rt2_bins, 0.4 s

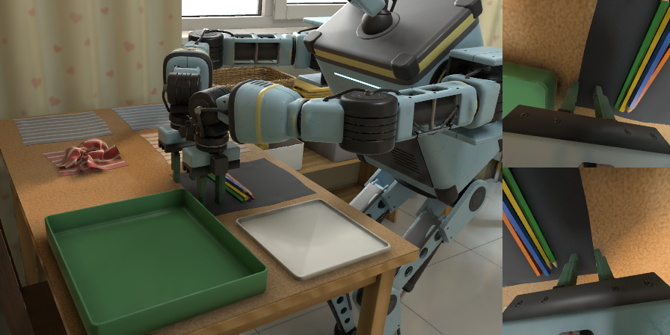R 572 -132 13, 0 1 -100, 100 -2 0, 30. L 577 7 13, 0 1 -100, -100 1 0, 28. Base. Camera 1028 847 506, -50 -77 -40, -85 53 5

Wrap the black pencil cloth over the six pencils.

0 128 128 128 128 127 128 194 127 128 128 128 128 128 196 128 128 128
